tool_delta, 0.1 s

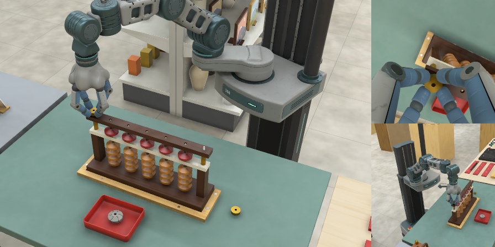R -256 820 1091, 0 100 0, 70 0 -72, 21, tips 0 -19 156, 20 0 157, 0 20 156, -19 0 157. Base. Camera 1044, 1 62 78, 100 -1 0

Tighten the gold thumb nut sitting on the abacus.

R500500499500500561485t500509496i484500491m500484492r517500491 B500500500
